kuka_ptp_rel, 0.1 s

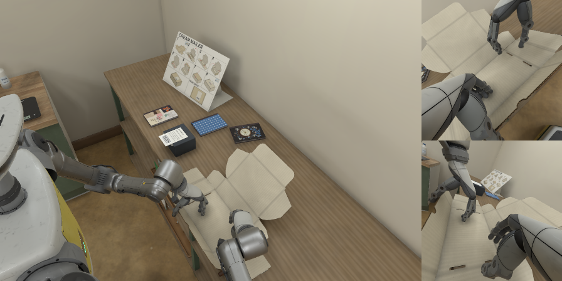R joints 53 57 -80 114 53 -26 27, 572 -97 53, -4 21 -98, 57 81 15, 53, tips 13 16 134, 25 86 136, 6 86 135, -11 86 131. L joints 21 20 -44 123 19 -103 50, 477 62 33, -29 -3 -96, -94 20 28, 93, tips 9 5 133, 25 -107 136, 6 -101 135, -11 -109 131. Torso joints 812. Base. Camera 215 -528 1056, 37 61 -70, 85 -53 -1

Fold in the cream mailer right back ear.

R: PTP_REL {A1 -4.11, A2 0.75, A3 3.81, A4 0.70, A5 -3.44, A6 -1.37, A7 5.79}
R: GRIP(53.2)
L: PTP_REL {A1 0.00, A2 0.05, A3 0.07, A4 -0.02, A5 0.06, A6 0.03, A7 -0.05}
L: GRIP(103.3)
L: SET_middle({middle_x -0.1, middle_y -1.3, middle_z -1.0})
